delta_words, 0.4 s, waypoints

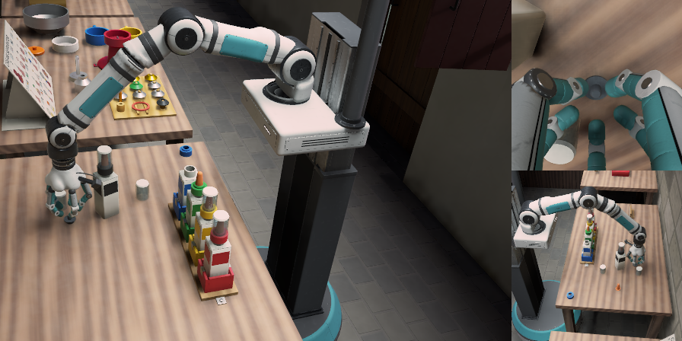R -421 1040 1243, 0 100 0, -95 0 -31, 37, tips 0 -27 146, 26 -8 146, 15 21 147, -15 21 147, -26 -8 146. Base. Camera 1093, 6 56 82, 99 -11 0

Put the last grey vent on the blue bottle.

R right 1 down 23 close 13t500506500i494502500m496494500r504494500l507502500 B500500500
